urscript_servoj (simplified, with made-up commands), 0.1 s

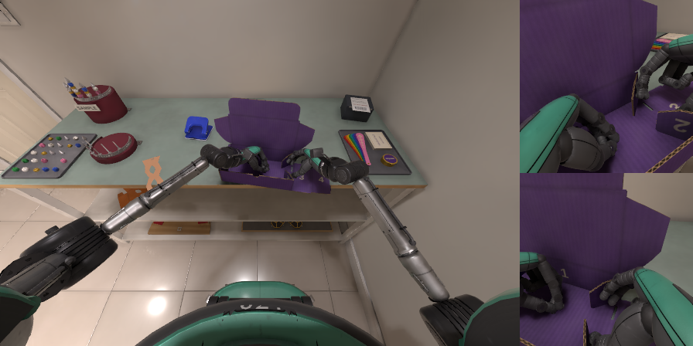R joints 11 27 -17 108 36 -50 39, 520 -112 820, 11 60 -79, 99 -10 6, 45, tips 15 17 124, 24 77 125, 6 77 125, -10 40 66, -22 39 60. L joints 41 28 -52 88 53 -40 25, 535 -17 798, -8 -49 -87, -92 36 -12, 0, tips 16 -42 123, 24 -50 125, 6 -48 121, -10 -41 60, -21 -40 55. Torso joints 256. Base. Head 0 46. Camera 125 0 1302, 61 0 -79, 0 -100 0
right: servoj([0.1856, 0.4663, -0.2920, 1.8802, 0.6320, -0.8678, 0.6749])
right: rq_move(135)
right: set_thumb([0.015, 0.017, 0.124])
right: set_index([0.024, 0.077, 0.125])
right: set_middle([0.006, 0.077, 0.125])
right: set_ring([-0.010, 0.040, 0.066])
right: set_little([-0.022, 0.039, 0.060])
left: servoj([0.7093, 0.4924, -0.9129, 1.5426, 0.9266, -0.6988, 0.4431])
left: rq_move(255)
left: set_thumb([0.016, -0.042, 0.123])
left: set_index([0.024, -0.050, 0.125])
left: set_middle([0.006, -0.048, 0.121])
left: set_ring([-0.010, -0.041, 0.060])
left: set_little([-0.021, -0.040, 0.055])
set_torso([0.256])
set_base([0.000, 0.000, 0.0000])
set_head([0.0008, 0.8024])

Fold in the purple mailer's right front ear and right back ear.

right: servoj([0.1916, 0.4607, -0.2963, 1.8749, 0.6275, -0.8703, 0.6766])
right: rq_move(132)
right: set_thumb([0.015, 0.016, 0.124])
right: set_index([0.024, 0.078, 0.125])
right: set_ring([-0.011, 0.040, 0.066])
right: set_little([-0.021, 0.038, 0.060])
left: servoj([0.7003, 0.4876, -0.9227, 1.5185, 0.9348, -0.6935, 0.4293])
left: set_thumb([0.017, -0.045, 0.122])
left: set_index([0.024, -0.048, 0.124])
left: set_middle([0.006, -0.049, 0.124])
left: set_ring([-0.010, -0.041, 0.061])
left: set_little([-0.021, -0.041, 0.054])
set_base([0.000, 0.000, -0.0002])
set_head([0.0013, 0.8008])
